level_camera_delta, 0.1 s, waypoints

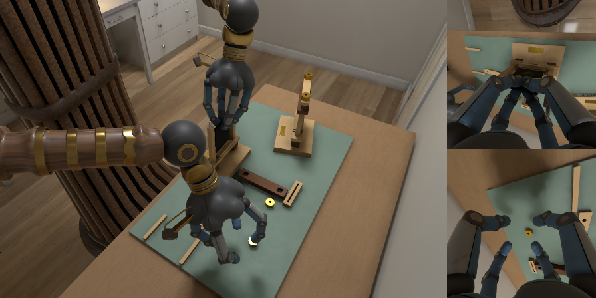R 17 623 318, 33 93 -17, 8 15 99, 67, tips 0 -43 178, 43 0 179, 0 44 179, -44 0 179. L -11 543 632, -17 94 -28, -25 24 94, 3, tips 0 11 179, 11 1 178, -2 -12 178, -13 -1 178. Base. Camera 720, -1 72 70, 100 2 0

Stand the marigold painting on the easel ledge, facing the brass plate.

R500500500501500500499i500500500m500500500r500500500 L500506501500500500497t499487492i484499490m504517489r517506490 B500501500
